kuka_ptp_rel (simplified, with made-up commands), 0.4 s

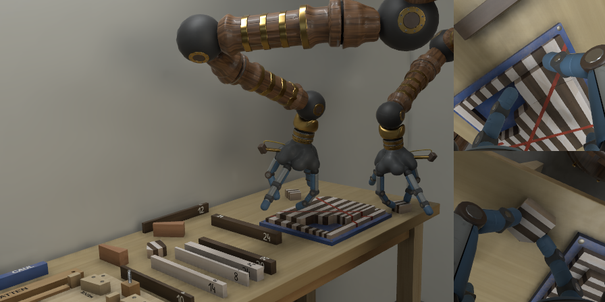R joints 38 82 -131 132 57 -78 30, 397 -177 37, 1 -20 -98, 29 94 -19, 35, tips 0 -27 179, 142 0 161, 0 27 179, -143 0 159. L joints 45 90 -125 132 51 -72 -62, 505 196 97, 22 11 -97, 91 32 25, 53, tips 0 36 179, 146 0 158, 0 -37 179, -145 0 158. Torso joints 430. Base. Camera -682 1308 590, 78 -59 -21, -61 -79 -4

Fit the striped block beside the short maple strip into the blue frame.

R: PTP_REL {A1 0.19, A2 1.67, A3 1.82, A4 1.97, A5 2.03, A6 -0.88, A7 0.34}
R: GRIP(18.8)
R: SET_thumb({thumb_x 0.0, thumb_y 5.4, thumb_z -3.4})
R: SET_index({index_x -10.8, index_y 0.0, index_z 8.4})
R: SET_middle({middle_x -0.9, middle_y -4.4, middle_z -3.1})
R: SET_ring({ring_x 8.8, ring_y 0.0, ring_z 5.0})
L: PTP_REL {A1 10.42, A2 3.98, A3 1.26, A4 -8.28, A5 14.46, A6 7.80, A7 -9.08}
L: GRIP(53.6)
